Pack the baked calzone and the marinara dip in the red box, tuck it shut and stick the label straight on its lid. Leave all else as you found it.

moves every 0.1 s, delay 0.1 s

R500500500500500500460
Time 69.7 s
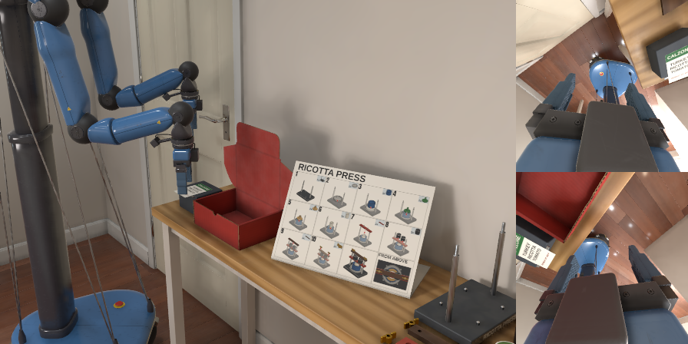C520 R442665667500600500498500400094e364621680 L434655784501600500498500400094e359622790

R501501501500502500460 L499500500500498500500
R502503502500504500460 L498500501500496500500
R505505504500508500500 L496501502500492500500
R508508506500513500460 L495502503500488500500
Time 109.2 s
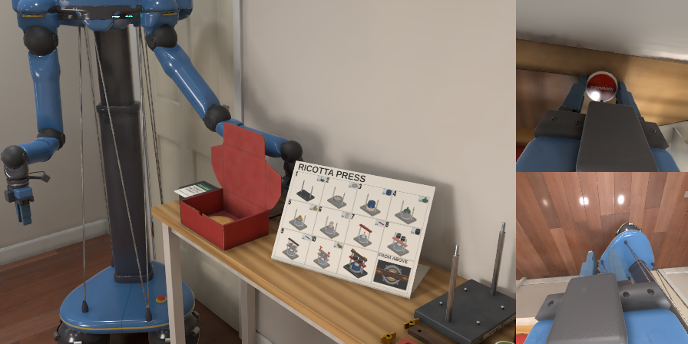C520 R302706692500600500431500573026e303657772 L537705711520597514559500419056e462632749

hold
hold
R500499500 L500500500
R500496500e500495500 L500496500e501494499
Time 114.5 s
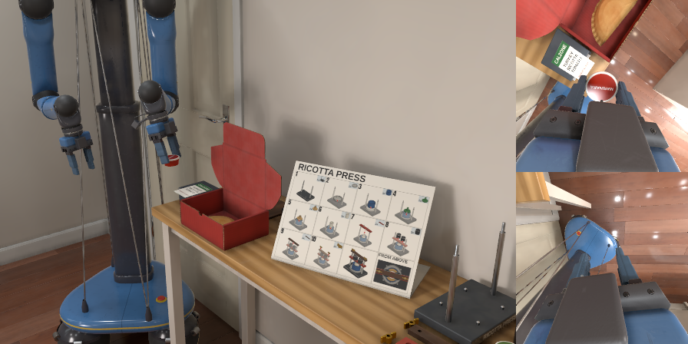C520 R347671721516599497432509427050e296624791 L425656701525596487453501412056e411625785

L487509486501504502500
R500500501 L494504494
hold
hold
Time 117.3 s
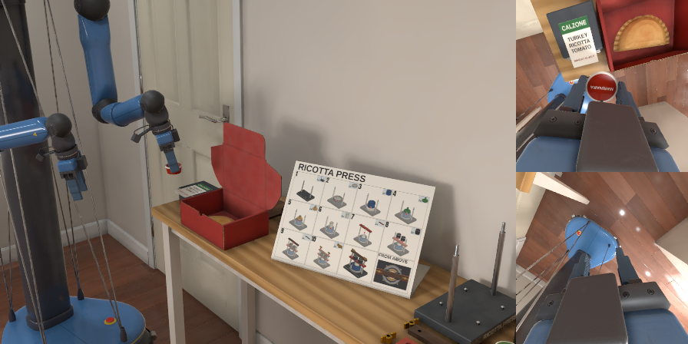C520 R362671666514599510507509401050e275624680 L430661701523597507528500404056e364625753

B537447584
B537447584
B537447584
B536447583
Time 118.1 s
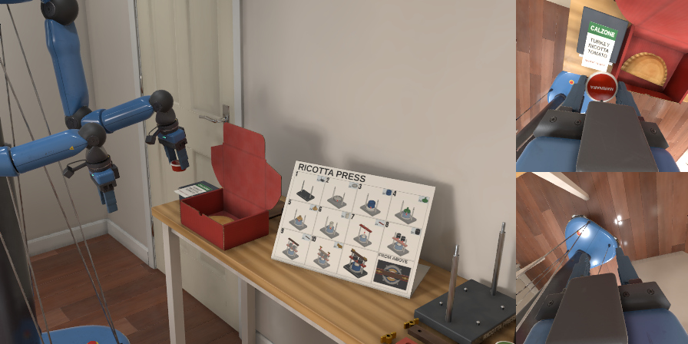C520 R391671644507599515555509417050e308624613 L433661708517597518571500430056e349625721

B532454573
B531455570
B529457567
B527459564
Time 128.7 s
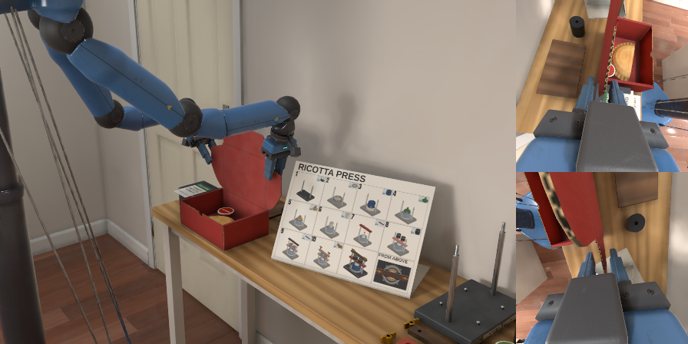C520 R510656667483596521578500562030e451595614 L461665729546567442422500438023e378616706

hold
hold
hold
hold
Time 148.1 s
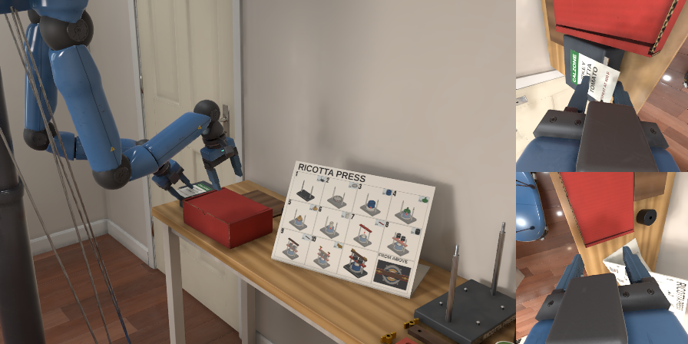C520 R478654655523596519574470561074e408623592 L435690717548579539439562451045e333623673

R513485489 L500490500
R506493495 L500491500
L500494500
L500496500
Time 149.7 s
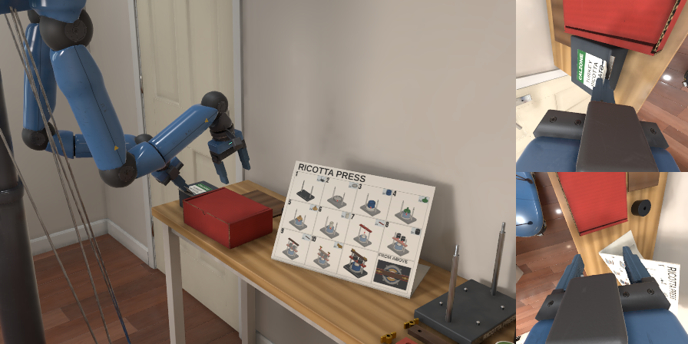C520 R483649651523596519574470561074e411622593 L435685717548579539438561451000e332623673

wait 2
L501496500
L501491501
L503483502501500499500
L504476503501500498500
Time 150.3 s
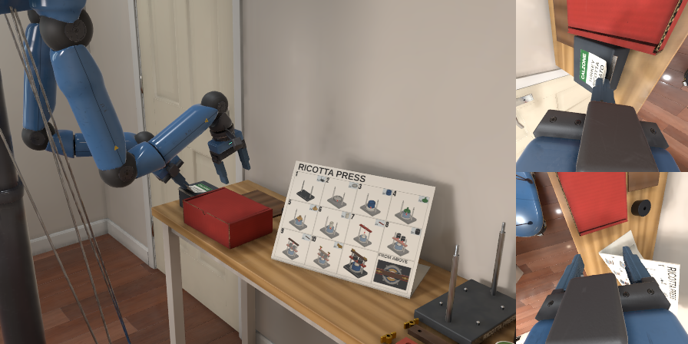C520 R483649651523596519574470561074e411622593 L436682717548579539439562451000e332623673

L505470503502500497500
L507465503504500495500
L511465497504500495500
L516469490504499496500
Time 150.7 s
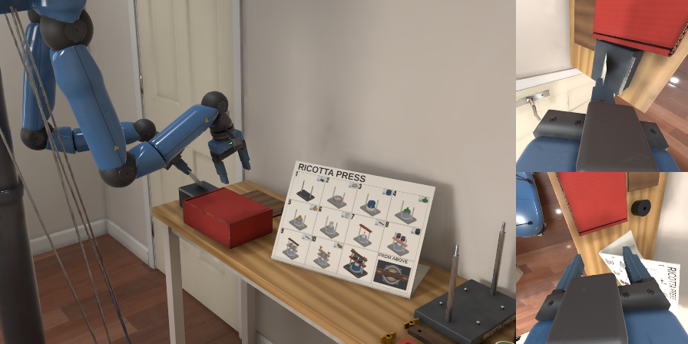C520 R483649651523596519574470561074e411622593 L439667718553574542443568454000e331623673

L523477480503499496500
L528485470502499497500
L531493465502499498500
L531498464502499497500
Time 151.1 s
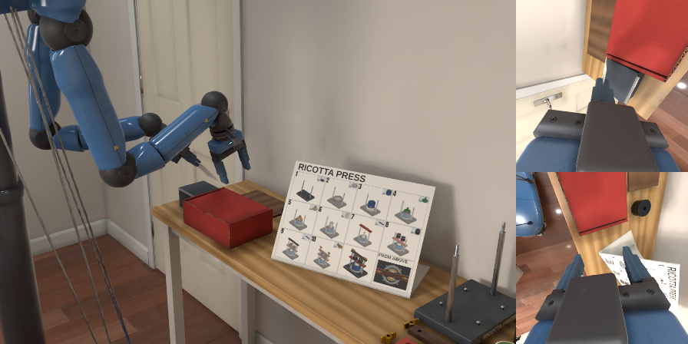C520 R483649651523596519574470561074e411622593 L449660708555570546446572455000e336624676

L531501463503499496500
L531503463504499495500
L529506465504500494500
L526509469504500494500
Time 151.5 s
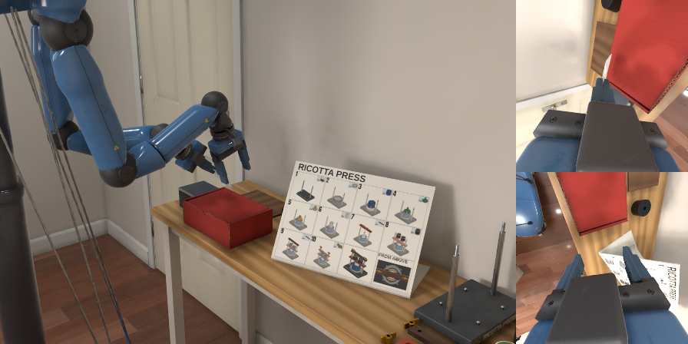C520 R483649651523596519574470561074e411622593 L465661690559562551453578459000e352625677

L519509478504500495500
L512507486503500497500
L505504493
hold
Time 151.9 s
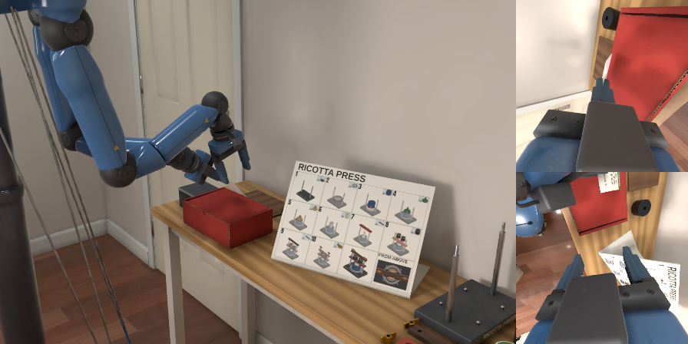C520 R483649651523596519574470561074e411622593 L471664684562557555457583463000e358625675

hold
hold
hold
hold
L500503501
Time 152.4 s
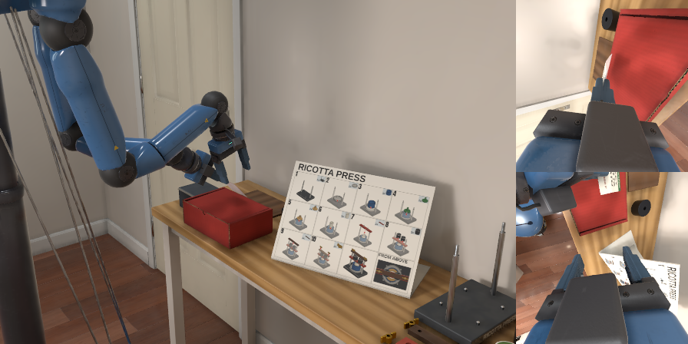C520 R483649651523596519574470561074e411622593 L471664683562557554457582463000e359625675

L500507501
L499512499499500501500
L497516498498500502500
L495517496497500503500
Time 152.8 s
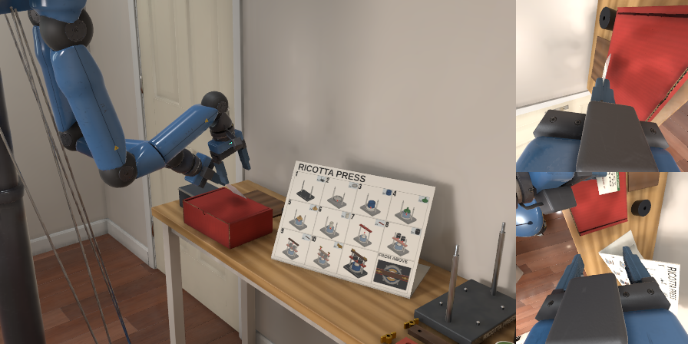C520 R483649651523596519574470561074e411622593 L471667684562557554457582462000e359624675

L493518494496500505500
L493518493494501507500
L493518494494501507500
L495517497494500507500
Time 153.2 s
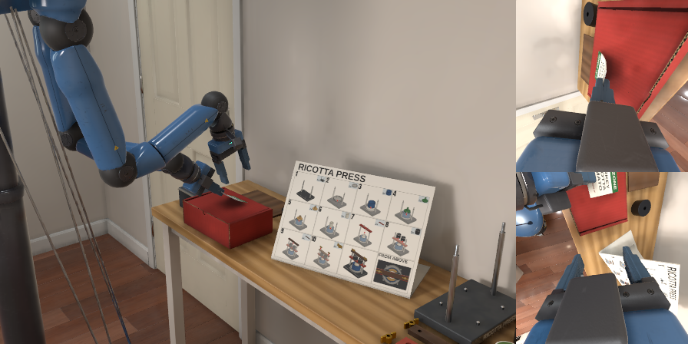C520 R483649651523596519574470561074e411622593 L468676681557565550451576457000e359624675

L497516498494500507500
L499511499496500505500
L500506499498500503513
L500503500
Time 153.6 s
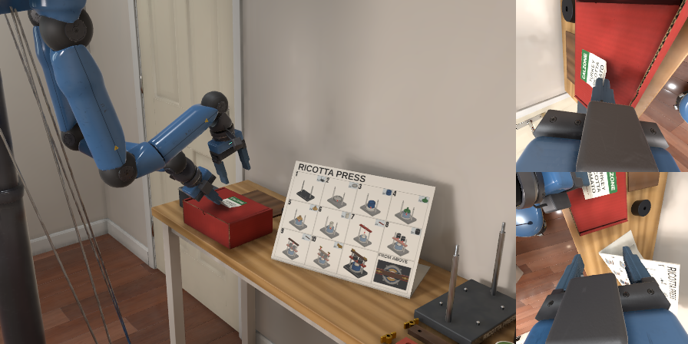C520 R483649651523596519574470561074e411622593 L467682680551574544444567452000e361624675

L499501500
hold
hold
hold
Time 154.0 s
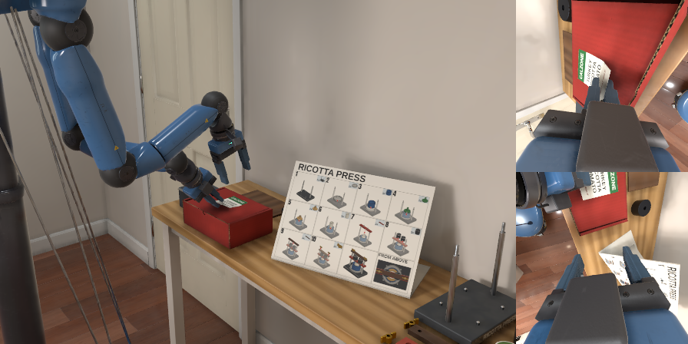C520 R483649651523596519574470561074e411622593 L467683680550575544443566451013e362624675

hold
L498497499
L496494497
L493490494
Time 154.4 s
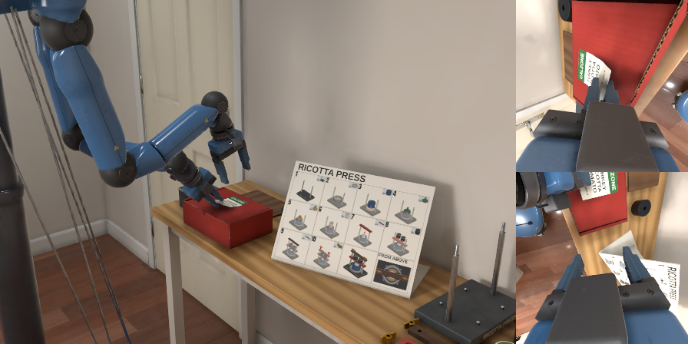C520 R483649651523596519574470561074e411622593 L466682680550575544443566451013e361624675

L490485491
L489484491
L490485492
L493488494
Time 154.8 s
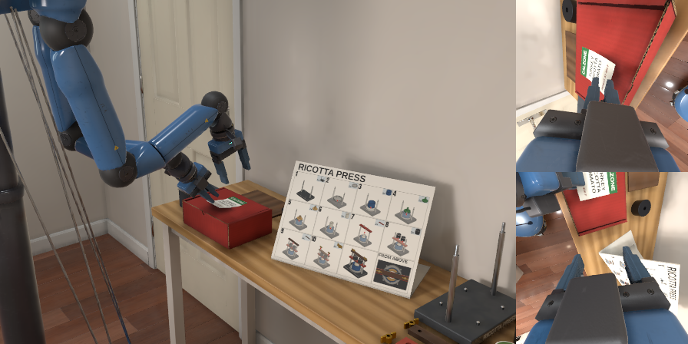C520 R483649651523596519574470561074e411622593 L463677676550575543443566451013e358625675

L495492496
hold
hold
L500500500
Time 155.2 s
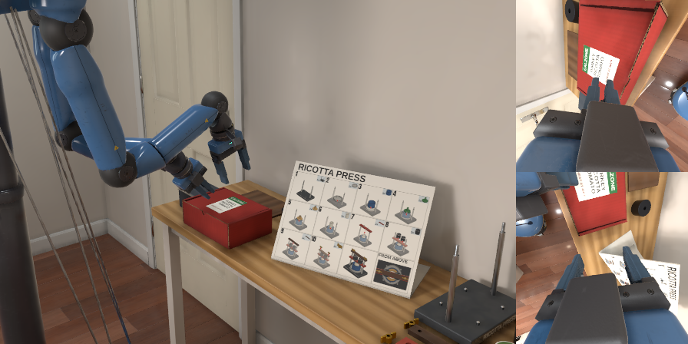C520 R483649651523596519574470561074e411622593 L460673674550575543443566451013e356625676

hold
hold
hold
hold
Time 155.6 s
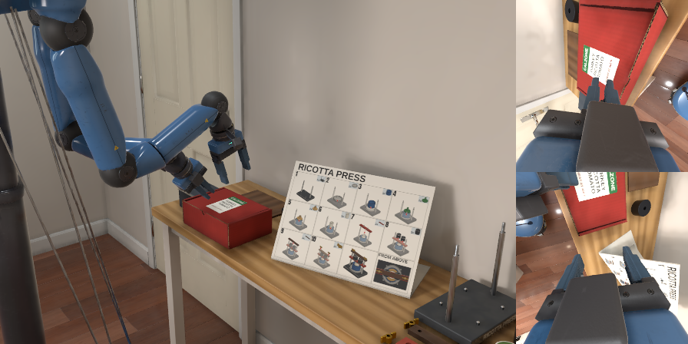C520 R483649651523596519574470561074e411622593 L460673674550575544443566451013e356625676

L500499499
hold
hold
hold
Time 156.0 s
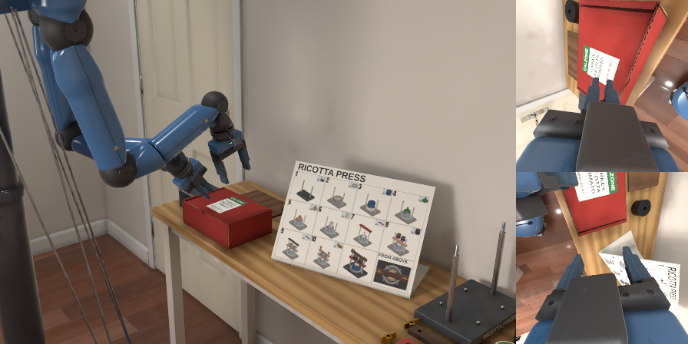C520 R483649651523596519574470561074e411622593 L460673674550575544443566451013e356625675

hold
hold
hold
hold
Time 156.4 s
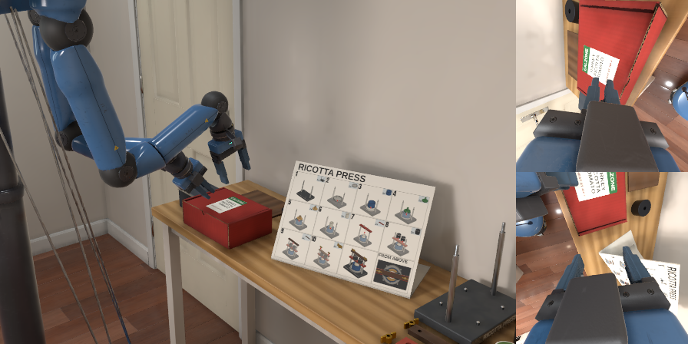C520 R483649651523596519574470561074e411622593 L460673674550575544443566451013e356625675

hold
hold
hold
hold
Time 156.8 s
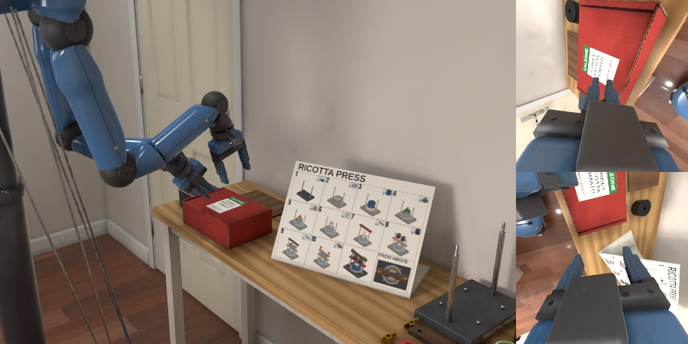C520 R483649651523596519574470561074e411622593 L460673674550575544443566451013e356625675

hold
hold
hold
L506496505
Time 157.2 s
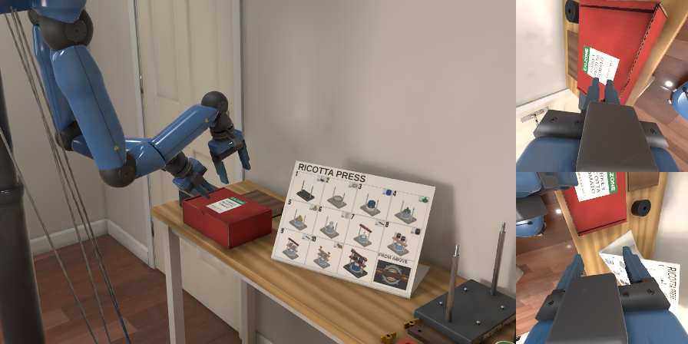C520 R483649651523596519574470561074e411622593 L460673674550575544443566451013e356625675

L513493511
L521493518
L527494522
L530500524
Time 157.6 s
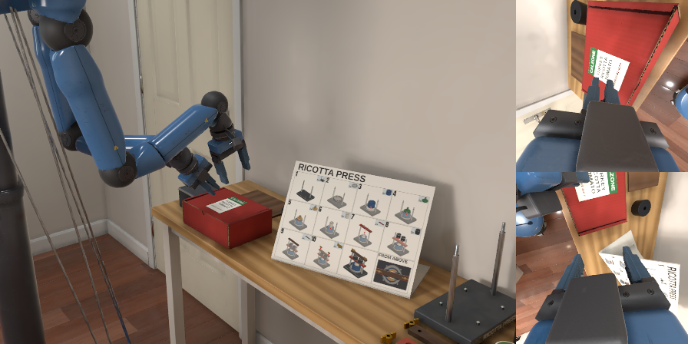C520 R483649651523596519574470561074e411622593 L466671679550575544443566451013e360624675

L530507524
L524515520
L518520515
L511519510
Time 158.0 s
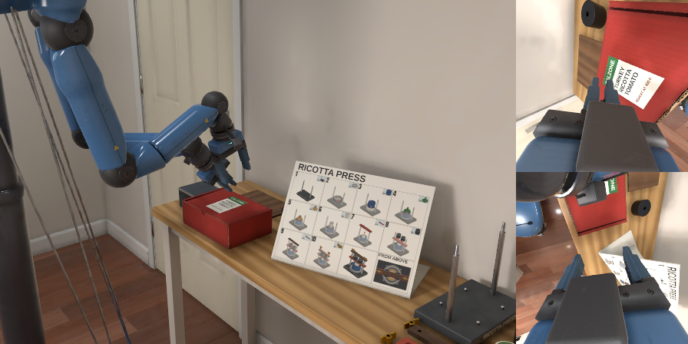C520 R483649651523596519574470561074e411622593 L479675690550575544443566451013e372622675

L506516506
L503516502
L501516500
L500510500
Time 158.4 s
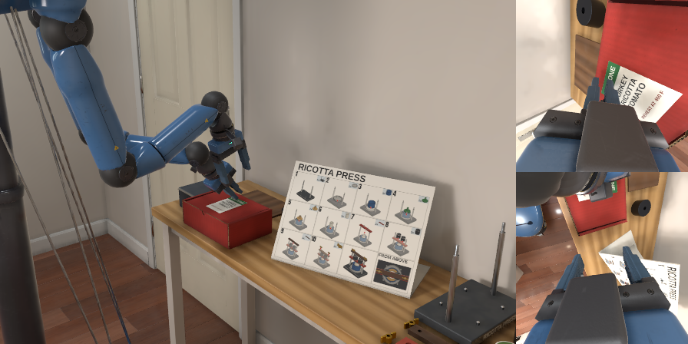C520 R483649651523596519574470561074e411622593 L482682693550575544443566451013e375621675

L499502500
L499495500
L496489498
L486491488
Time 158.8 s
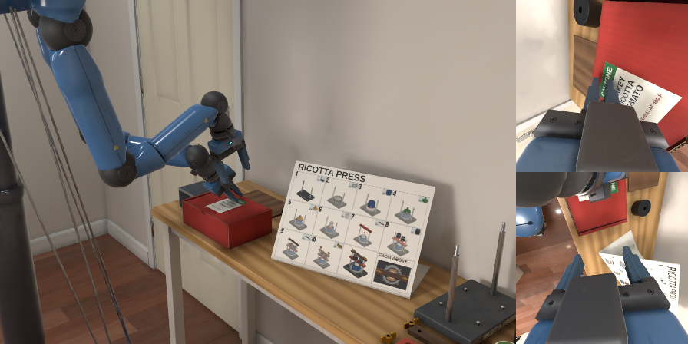C520 R483649651523596519574470561074e411622593 L482683693550575544443566451013e375621675

L475499479
L481507485
L493512495
L500510499
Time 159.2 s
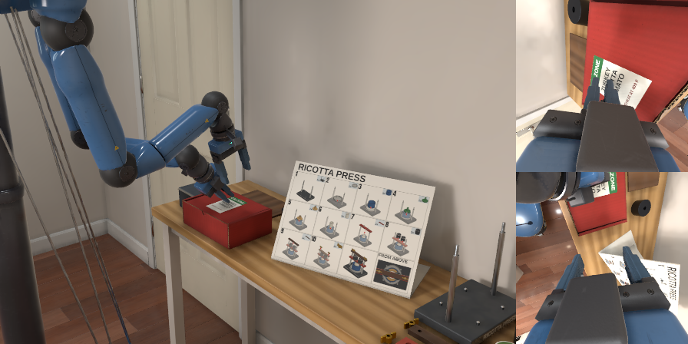C520 R483649651523596519574470561074e411622593 L475682687550575544443566452013e368623674

L501503500
L501495500
L499489498
L487491488
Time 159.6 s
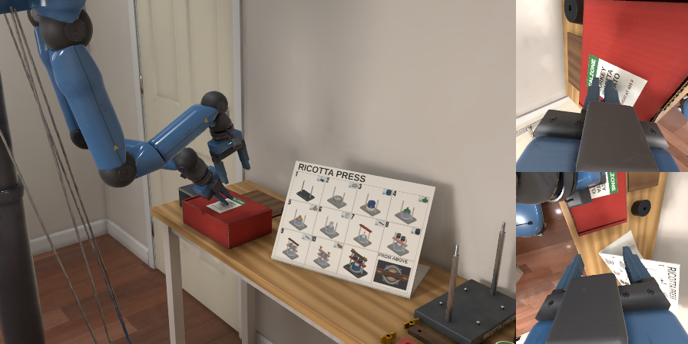C520 R483649651523596519574470561074e411622593 L474683686550575544443566451013e368623674

L475499480
L480507485
L493512495
L500510500
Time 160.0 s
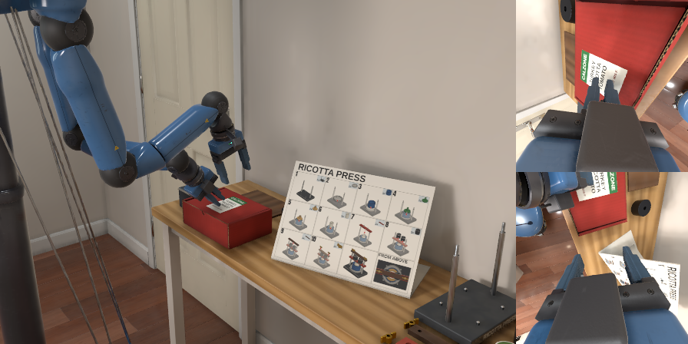C520 R483649651523596519574470561074e411622593 L467683680550575544443566451013e362624674

hold
L501496501
L501489501
L500489500
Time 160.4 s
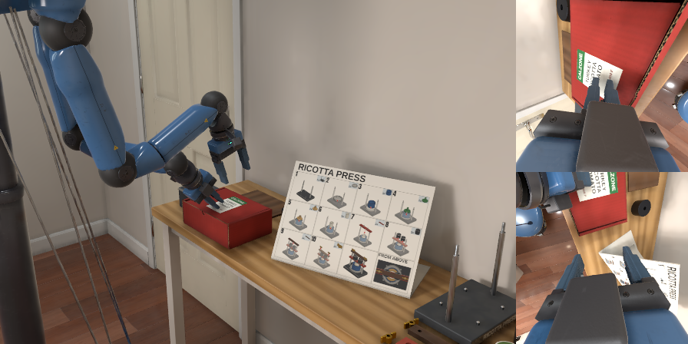C520 R483649651523596519574470561074e411622593 L467684680550575544443566452013e362624674

hold
hold
hold
hold
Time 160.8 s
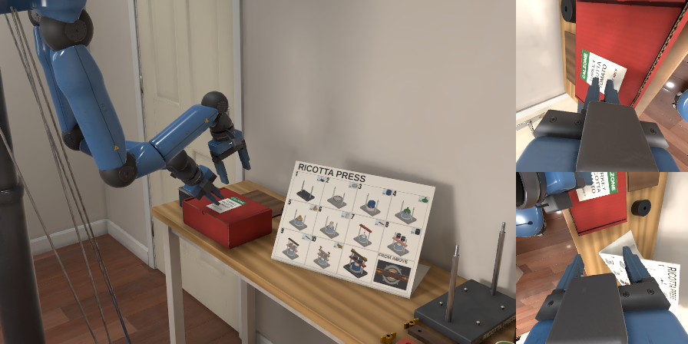C520 R483649651523596519574470561074e411622593 L467681680550575543443566451013e362624675

hold
hold
hold
R500500500500500500510 L496492499
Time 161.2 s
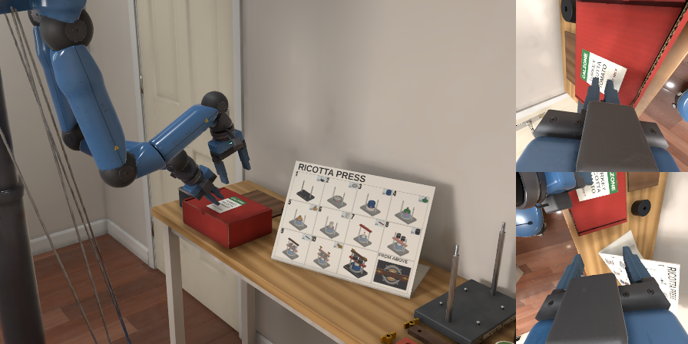C520 R483649651523596519574470561074e411622593 L467681680550575544443566451013e362624675

R500500500500500500520 L490483497500500500535
L483475494
R499499500 L477470493500500500540
L472472492500500500540
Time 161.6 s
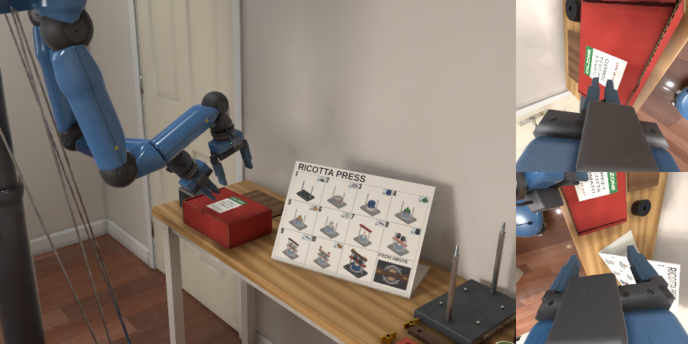C520 R483649651523596519574471561094e411622593 L463674679550575543443566451013e357625676

L470475491500500500540
L475481492500500500540
L482487495500499500540
L491493498500499500540
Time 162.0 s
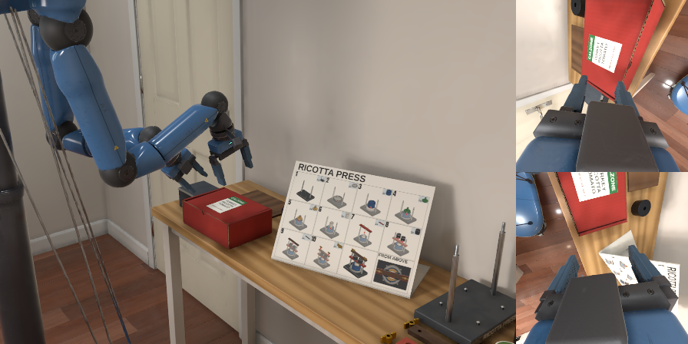C520 R483649651523596519574470561094e411622593 L451663675551575543443566451053e347625679

hold
hold
hold
hold
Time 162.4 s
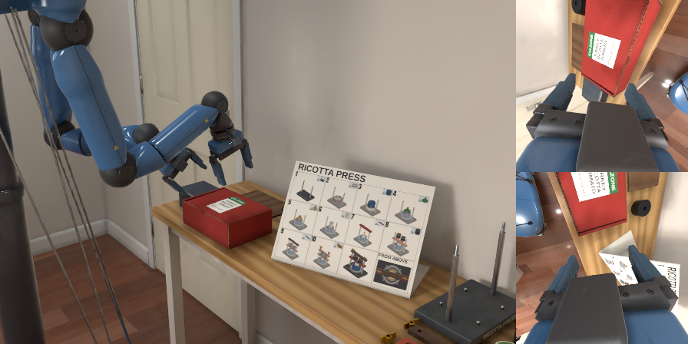C520 R483649651523596519574471561094e411622593 L449662674550575543444566451093e346625679

hold
hold
hold
hold
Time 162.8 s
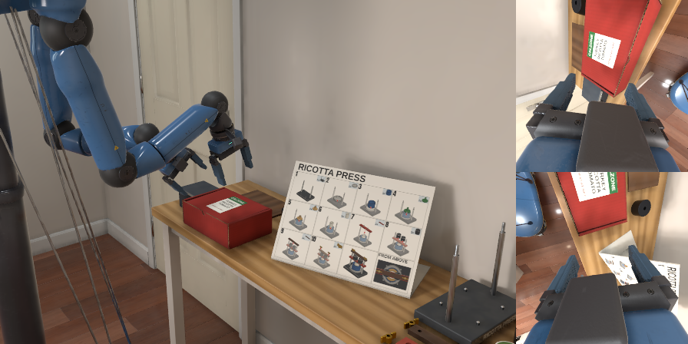C520 R483649651523596519574470561094e411622593 L449662674550575543444566451093e346625679

hold
hold
hold
hold
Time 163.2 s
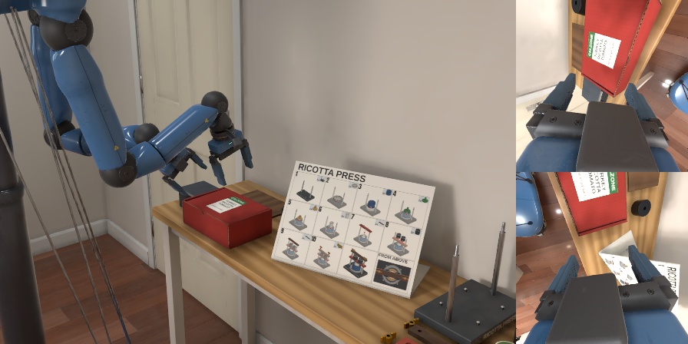C520 R483649651523596519574471561094e411622593 L449662674550575543444566451093e346625679

done
